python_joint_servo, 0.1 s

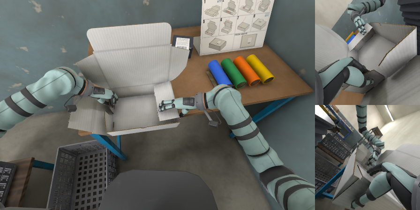R joints 23 26 -19 114 99 -82 -20, 400 -42 862, 5 42 -91, 11 90 42, 78, tips 13 -6 104, 18 84 105, 4 85 105. L joints 33 63 -32 111 105 -71 -15, 441 214 844, 1 -1 -100, -31 95 -1, 0, tips 11 -34 105, 18 -43 106, 4 -45 104. Torso joints 226. Base. Head 2 50. Camera 142 3 1335, 53 2 -85, 3 -100 0
right.servo_j([0.407, 0.459, -0.339, 1.995, 1.728, -1.436, -0.347])
right.gripper.move(0.078)
right.move_thumb(0.013, -0.006, 0.104)
right.move_index(0.018, 0.084, 0.105)
right.move_middle(0.004, 0.085, 0.105)
left.servo_j([0.583, 1.099, -0.559, 1.936, 1.833, -1.234, -0.258])
left.gripper.move(0.000)
left.move_thumb(0.011, -0.034, 0.105)
left.move_index(0.018, -0.043, 0.106)
left.move_middle(0.004, -0.045, 0.104)
torso.move(0.226)
base.move(0.000, 0.000, 0.000)
head.move(0.030, 0.870)

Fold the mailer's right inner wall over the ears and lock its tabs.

right.servo_j([0.421, 0.451, -0.332, 1.940, 1.801, -1.442, -0.429])
right.move_index(0.018, 0.085, 0.105)
right.move_middle(0.003, 0.084, 0.105)
left.servo_j([0.582, 1.079, -0.577, 1.903, 1.829, -1.239, -0.274])
left.move_thumb(0.017, -0.065, 0.089)
left.move_index(0.015, -0.023, 0.095)
left.move_middle(0.004, -0.038, 0.101)
